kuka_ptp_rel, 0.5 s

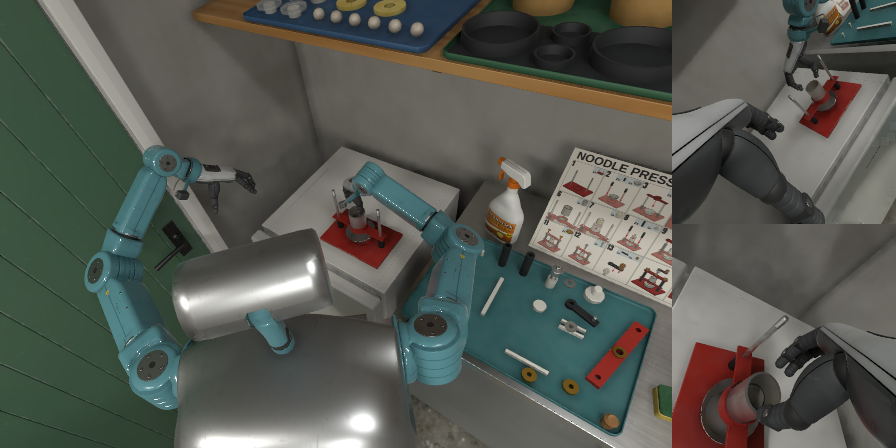R joints 72 27 -58 84 49 -73 27, 617 -130 109, 1 -1 -100, 94 34 1, 50, tips 15 14 125, 24 79 126, 6 79 126. L joints 94 42 -60 81 97 -84 -20, 552 198 271, 0 0 -100, -50 86 0, 96, tips 15 12 123, 21 -106 124, 4 -106 125. Torso joints 341. Base. Camera -199 -162 986, 65 8 -76, -5 -99 -15

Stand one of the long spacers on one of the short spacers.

R: PTP_REL {A1 2.23, A2 10.89, A3 3.72, A4 10.90, A5 6.63, A6 -6.35, A7 1.06}
R: GRIP(50.4)
